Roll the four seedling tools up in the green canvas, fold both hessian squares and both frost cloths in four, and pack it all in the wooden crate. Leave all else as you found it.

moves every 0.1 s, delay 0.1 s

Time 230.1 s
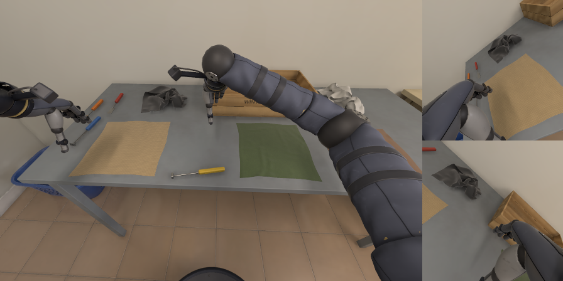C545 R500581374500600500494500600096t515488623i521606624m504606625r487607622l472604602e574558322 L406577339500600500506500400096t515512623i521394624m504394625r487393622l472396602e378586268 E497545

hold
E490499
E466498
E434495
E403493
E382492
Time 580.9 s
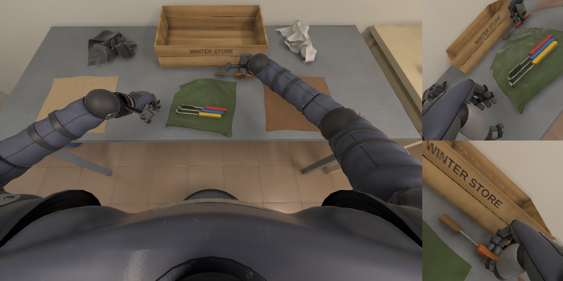C566 R536644405500598519495481598011t515533623i520560625m504559625r488557622l472557609e586593307 L447630339500600500472500404040t514480624i521426625m504426626r487425621l473423609e376585266 E500566

hold
R500494498
R498488496499500500500
R495484493498500500500
R490483489497500500500
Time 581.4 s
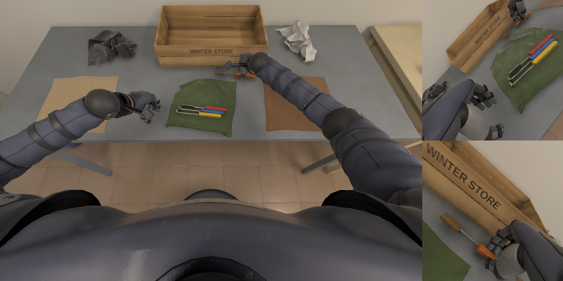C566 R535640404500598518495482598011t516533623i520560625m504559625r488556621l472556609e587592307 L447630339500600500472500404040t514480624i521426625m504426626r487425621l473423609e376585266 E500566

R483486481496501500500
R477489475495501500500t500515496
R472491470494501500500
R469492467494502500500
R468496466493502500500e488504503
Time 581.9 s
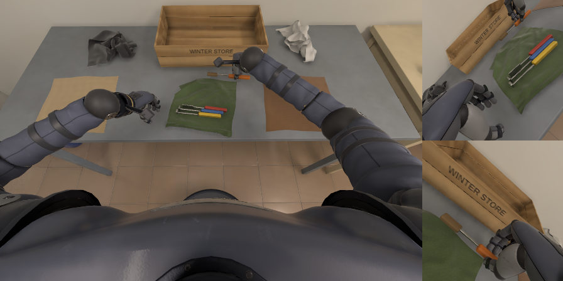C566 R526634392500599511497489599011t515533624i520560625m504559625r488556621l472556609e586593307 L447630339500600500472500404040t514480624i521426625m504426626r487425621l473423609e376585266 E500566

R469499467492502500500e487503503
R470501468492502500500
R472504469493501500500
R475507471493501500500
R479508474493502500500
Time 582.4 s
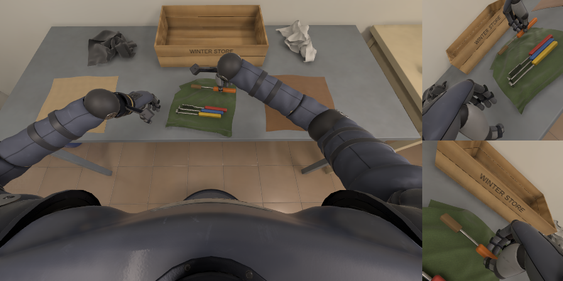C566 R508634372500600497500503600011t515533624i520560625m504559625r488556621l472556609e576597307 L447630339500600500472500404040t514480624i521426625m504426626r487425621l473423609e376585266 E500566

R483508480495501500500
R488506486496500500500
R494503493
hold
hold
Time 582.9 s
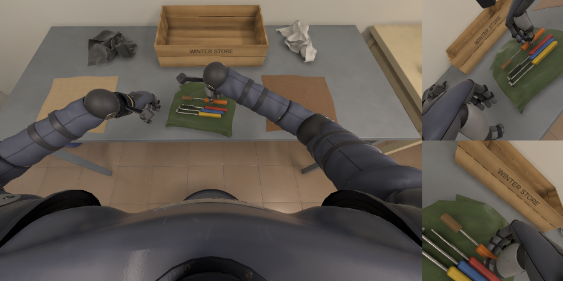C566 R501637363500599490502510599011t515533624i520560625m504559625r488556621l472556609e572599307 L447630339500600500472500404040t514480624i521426625m504426626r487425621l473423609e376585266 E500566

hold
R499504499498500500500
R498508498496500500500
R498510498496500500500
R498509498496500500500t499515495i500490497m500498499
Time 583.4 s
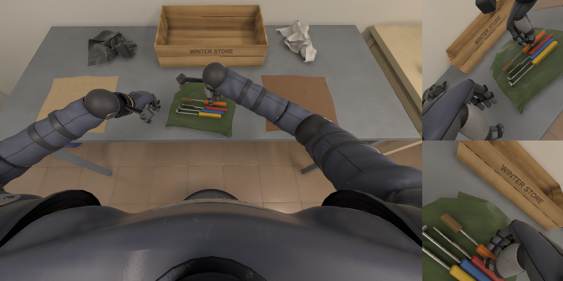C566 R500639363500599486502514599011t515533624i520560625m504559625r488556621l472556609e571599307 L447630339500600500472500404040t514480624i521426625m504426626r487425621l473423609e376585266 E500566

hold
R500502499
hold
hold
hold
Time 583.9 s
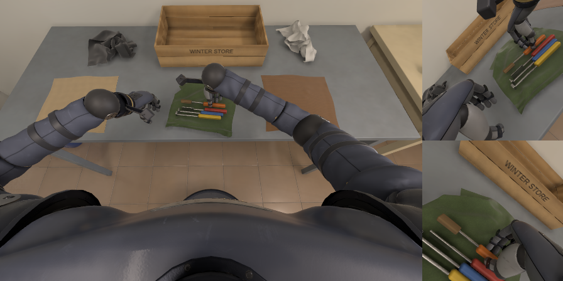C566 R500641362500599483502517598011t514533624i521560626m504560625r488556621l472556609e570600306 L447630339500600500472500404040t514480624i521426625m504426626r487425621l473423609e376585266 E500566

hold
R500499500
Rt501508497i500495498m500498499r500499500
Rt501500500i500499500m500499500r500499500
Rt500499500i500502500m500502500r500502500l500502500
Rt500498500i500503500m500503500r500504500l500503500
Rt500497500i500504500m500504500r500505500l500505500
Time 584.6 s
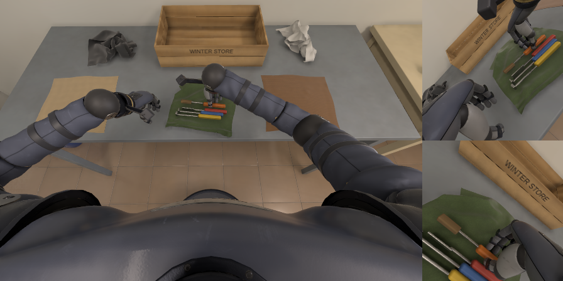C566 R500641362500599483502517599015t514531624i521562626m504561625r488556621l472557609e570600306 L447630339500600500472500404040t514480624i521426625m504426626r487425621l473423609e376585266 E500566

Rt500496500i500505500m500504500r500509500l500508500
Rm500503500l500509500
Rl500507500
Rt501499500
Rr500501500
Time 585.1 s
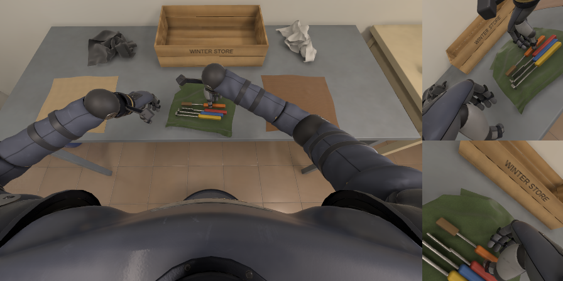C566 R500641362500599483502517599023t514528624i521567626m504566625r488566621l472567609e570600306 L447630339500600500472500404040t514480624i521426625m504426626r487425621l473423609e376585266 E500566

hold
Ri500499500
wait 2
R501491499501501500500 L501500500
R502481497502500500500t500498501i500501500m500501500r500501500l501501500e506494504 L503501500
R506480492504499500500 L506502500
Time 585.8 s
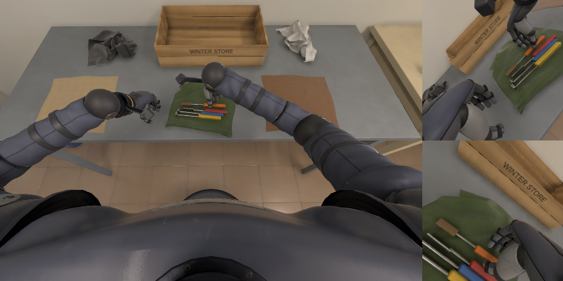C566 R500637362500599485502515599024t515527624i521566626m504566625r488567621l472569609e571599307 L447630339500600500472501404040t514480624i521426625m504426626r487425621l473423609e376586266 E500566

R511484484504499500500t500496500i500504500m500504500r500504500l500504500 L508503499
R517489473504497501500 L509503499
R520492465504496501500 L510503499500501500500
R520497459503496500500t500496500i500504500m500504500r500504500l500504500 L512504499
R518501459503496500500e529505480 L513506499500501500500t501502500i500498500m500499500r500499500l500499500
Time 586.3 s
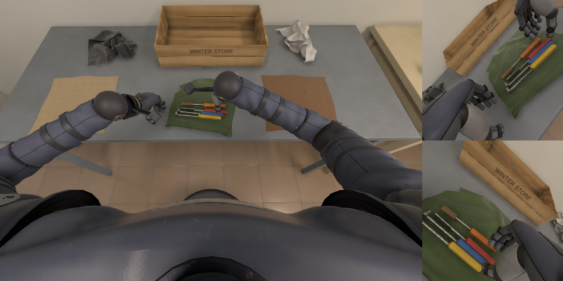C566 R508632349500600492497508600031t515523624i521570626m504570625r488571621l472573609e582600302 L452632339500600500471500404040t514480624i521426625m504426626r487425621l473423609e379589268 E500566

R514507462503496500500t500495500i500504500m500504500r500504500l500504500e525505480 L514508499500502500500
R511512466503497500500t500497500e519506480 L515510499t500502500m500498500l500499500
R507512474t500497500i500503500m500503500r500502500l500503500 L513508499
R504509482501499500500 L510505499500501500500
R502505491r500501500 L505503499
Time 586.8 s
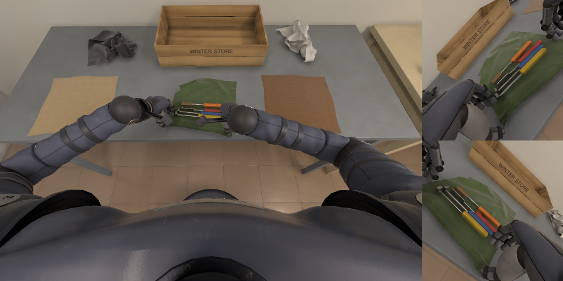C566 R514636331499600498492502600042t515518624i521576626m504576625r488576621l472578609e594604291 L459636338500600500469500405044t515483624i521424625m504424626r487424621l473422609e384595270 E500566

hold
hold
hold
R500505500i500499500m500499500 L500505499500498500500t500497500i500502500m500501500r500501500l500501500
R500511500500501500500t500501500r500499500l500499500 L501511498500496500500t501492499i500504499m500503499r500503500l500503500
R500515500 L501514498500495500500t500498500i500501500m500501500
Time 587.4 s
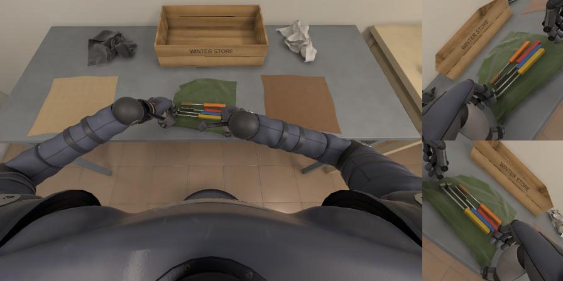C566 R515638330500600498492502600043t515517624i521576626m504576625r488577621l472579609e595605289 L460638338500600500470500404041t515481624i521425625m504424626r487424621l473422609e386597270 E500566

R499515500500501499500 L501514498500496500500t500495500i500502500m500502500
R499511500 L501512499500498500500t500501500i500500501m499500500
R500508500 L500509499t500495500i500503500m500502500
R500505500 L500505500t500503500i499500500m500501500
Ri500498500r500497500l500497500 Lt500501501i500502500m500503500r500502500l500502500
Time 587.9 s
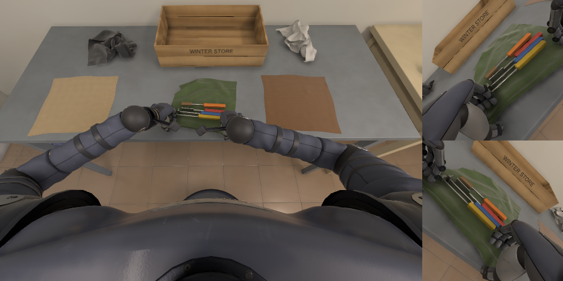C566 R515644330500600498493502600042t515518624i521575626m504576625r488576621l472578609e595606287 L460644337500600500475500403035t515477624i521428626m504426625r487427621l473425609e387599268 E500566

R501503500t501505499i500496499m500499499r500494500l500493500 Lt500498500i500503500m500501500r500507500l500507500
Rt501509499i500494499m500498500r500494500 L500502500499499501500t500498500m500503500r500502500l500503500
R500503500499500500500t501510499i500493499m500497500 Lt500496500m500501500r500505500l500505500
Rt500505500i500496500r500498500 L500502501499500500500t500493498i500504499m500502499
Rt500507499i500494500m500496500r500497500l500497500 Lt501489497i500506498m500503499r500504500l500504500
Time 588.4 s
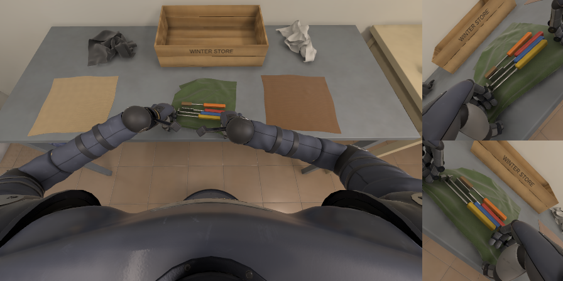C566 R515645330500600499493501600031t516526623i521571625m504573625r488569621l472571609e595607287 L461645338500600500476500403030t515475624i521430625m504429625r487431621l472430609e388600268 E500566

Rt500506499m500496500r500497500l500496500 Li500506499m500503500
Rt500506499i500494499m500496500r500496500l501496500 L500501500499500501500t500495499
R501503499t500505499i500494499m500496500r500496500l501496500 Lm500502500r500502500l500501500
R501503500m500497500 L500501500499500500500t500498500i500502500m500502500l500502500
Rt500503500i499496500m500497500r500497500l500497500 Lt500497500i500502500m500502500r500502500l500502500
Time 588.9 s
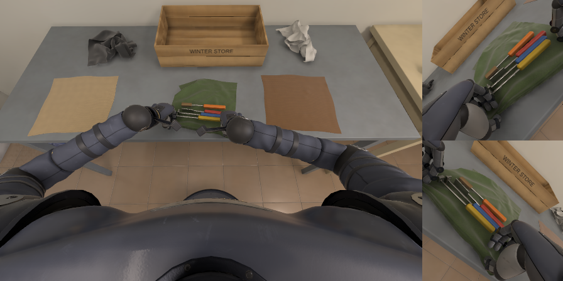C566 R515645330500600499493501600014t516535622i521563624m504567624r488564621l473566609e595606287 L461645338499600499476499403014t516464622i521437624m504433624r487436621l472434609e388600269 E500566

Rt500502500m500498500 Li500502500m500502500r500502500l500502500
Rt500502500i500497500m500498500r500497500l500497500 Lt500498500i500503500m500502500r500502500l500502500
Rt500503499i500496499m500497500r500497500l500497500 L500501500t500498500m500502500r500503500l500502500
Rt500503499 Lt500498500i500503500m500502500l500502500
R500502500i500497499m500498500r500498500l500498500 Lt500498500m500502500r500502500l500502500
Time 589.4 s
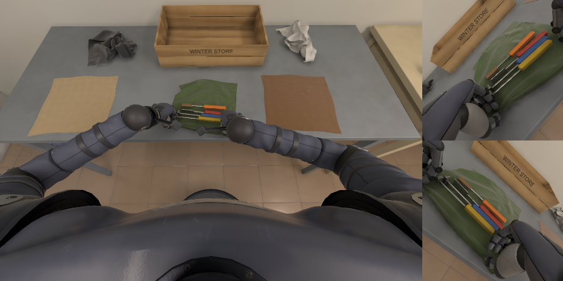C566 R515645331500600499493501600006t516539622i521559624m504562624r488559621l473561609e595606287 L461645338500600498476498403007t516461622i521440624m504437624r487440621l472437609e388600269 E500566

Rt500502500i500498500 L500501500t500498500i500502500m500502500r500502500l500502500
L500501501t500498499i500502499m500502500r500502500l500502500
R500501500499500500500i500498500m500499500r500499500l500499500 Lt500498499i500502499m500502500r500502500l500502500
Rt500502500i500498500r500498500 Lt500498500i500502500l500502500
Ri500498500l500498500
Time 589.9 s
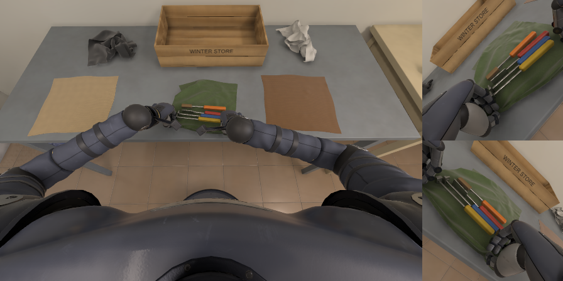C566 R515645331500600498493502600002t516541621i521557624m504561624r488558621l473560609e595606287 L461645338500600498476498403002t516458621i521443623m504440624r487442621l472440609e388600269 E500566

Ri500498500m500499501 Lr500501500
Rt500502499m500498500r500499500l500498500 L500501500t500497499i500502499m500502500r500502500l500501500
Ri500497499r500498500 Li500503499l500502500
Rt500503499l500499500
Rm500499500
hold
Lm500501500r500501500
hold
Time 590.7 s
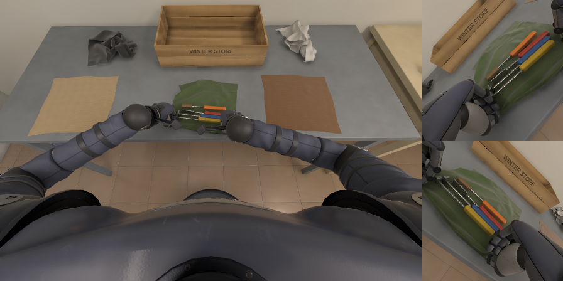C566 R514645331500600498493502600000t516542622i521556624m504557624r488554621l472557609e595606287 L461645338500600498476498403000t516457622i521444624m504442624r487446621l472443609e388600269 E500566

hold
R501499501499500500500l500499500 L500498501499500500500
R501496502498500500500 L500495502498501500500
R501492504497500500500 L500492504497501500500
R501490505496500500500 L500490505496501500500
R501490505496500500500e499493509 L500490505496501500500
R501491504497500500500e500493508 L500491504497500500500
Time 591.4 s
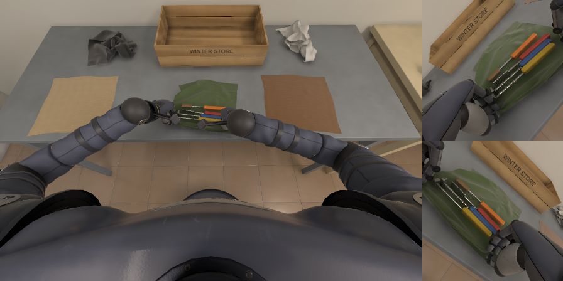C566 R515641332500600493493507600000t516542622i521556624m504557624r488554621l472556609e594604290 L461641339499600493474493404000t516457622i521444624m504443624r487446621l472443609e389598273 E500566

R501493503498500500500 L500493503498500499500
R501495502 L500494502498501499500
R500497501499500500500 L500497501
hold
hold
